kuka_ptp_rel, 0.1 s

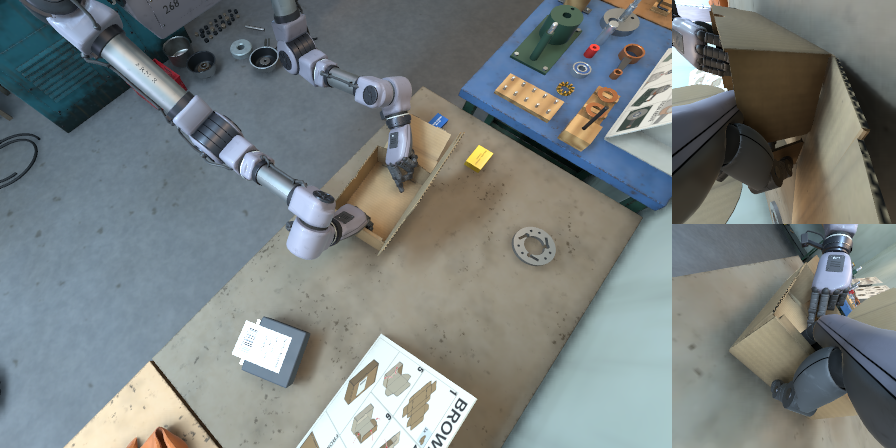R joints 37 -9 64 34 -92 -95, 597 -74 29, 22 10 -97, -18 98 6, 7, tips 17 40 122, 22 62 125, 5 63 125, -12 63 122, -31 62 109. L joints 12 -7 94 24 -59 -104, 605 173 28, 73 20 -65, -18 98 9, 23, tips 13 -41 120, 26 -104 125, 5 -54 102, -12 -43 55, -28 -40 51. Torso joints 457. Base. Camera 783 -271 802, -28 22 -93, 71 70 -5

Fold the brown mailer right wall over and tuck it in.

R: PTP_REL {A1 -1.96, A2 0.26, A3 3.10, A4 1.26, A5 1.52, A6 -1.56}
R: GRIP(5.0)
L: GRIP(7.9)
